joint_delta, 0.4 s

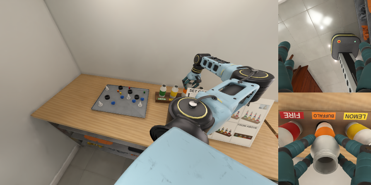R joints 83 124 -96 72 97 -81 -84, 104 -736 154, 0 0 -100, 85 52 0, 30, tips 19 -22 131, 19 24 131, -19 23 131, -19 -22 130. L joints 105 70 -94 103 -83 98 -57, 454 341 265, 0 0 -100, 0 -100 0, 112, tips 19 66 131, 19 -66 131, -19 -66 131, -19 66 131. Torso joints 781. Base. Head -54 44. Camera 99 -68 625, 42 -58 -70, -81 -58 0

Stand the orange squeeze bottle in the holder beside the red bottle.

R506496483489502512492485t500512496i500484495m500483494r500514495 B500500500 E501500
